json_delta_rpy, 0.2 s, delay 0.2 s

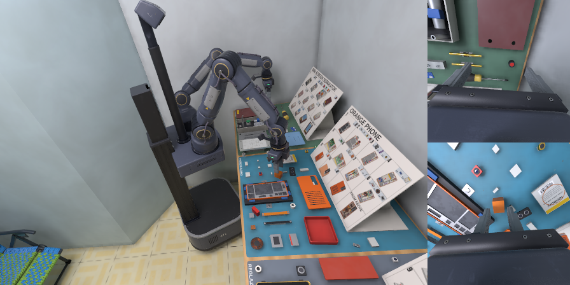R 298 -483 57, 0 0 -100, 89 46 0, 34. L 616 73 123, 0 0 -100, 42 91 0, 110. Base. Camera -136 -1088 766, 21 79 -57, 91 -37 -19

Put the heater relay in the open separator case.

{"right": {"position": {"x": -0.2, "y": -0.4, "z": -10.6}, "grip": 0.37}}
